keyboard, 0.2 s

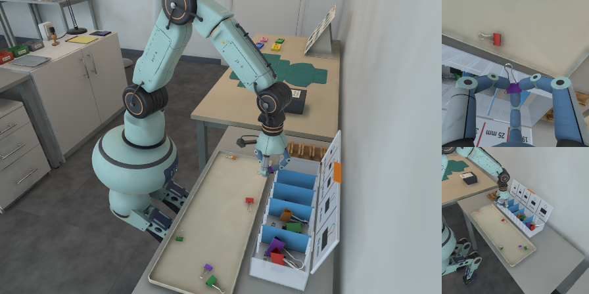R 149 620 731, 3 100 0, 44 -2 90, 17, tips 0 -19 132, 13 8 132, -13 8 132. Base. Camera 714, 0 59 81, 100 0 0

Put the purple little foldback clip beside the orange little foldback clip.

> d40 s5 j1 x15
